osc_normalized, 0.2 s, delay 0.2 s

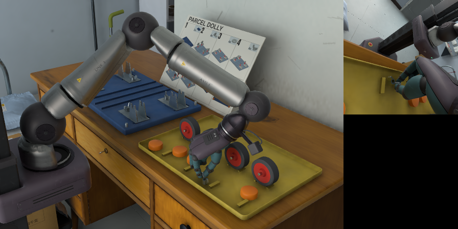R 371 -282 25, 11 24 -97, -91 42 0, 0, tips 15 38 124, 17 52 125, 6 44 65, -10 41 57, -21 40 53. Base. Camera -258 -977 661, 54 71 -44, 80 -60 0

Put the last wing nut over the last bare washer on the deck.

[0.006, 0.117, 0.206, -0.012, 0.010, 0.136, 1.00, 0.000, 0.000, 0.000, 0.000, 0.000, 0.000, 0.000, 0.006, -0.005, -0.006, 0.005, -0.004, 0.000, 0.000, 0.000, 0.000, 0.000, 0.000]
